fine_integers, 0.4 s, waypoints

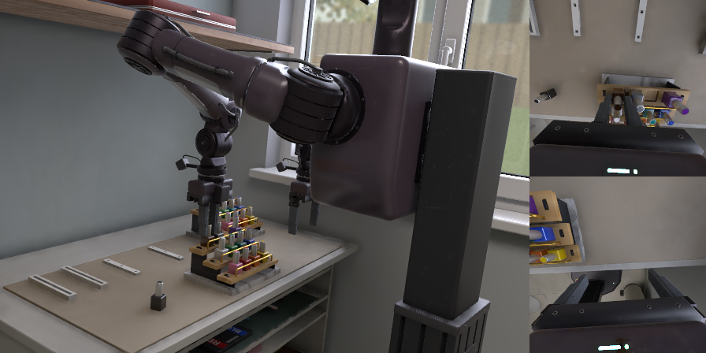R 346 -188 117, 0 0 -100, 17 -99 0, 110. L 434 74 125, 0 0 -100, 13 -99 0, 23. Base. Camera -401 857 470, 64 -75 -18, -74 -66 9
34597,-18830,11721,31293,2673,20,10984,43415,7373,12460,31324,2029,-14,2309,0,0,0

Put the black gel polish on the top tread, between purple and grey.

34610,-18819,11718,31291,2672,20,10984,43240,7844,16829,31326,2164,-29,2309,-15,4,0
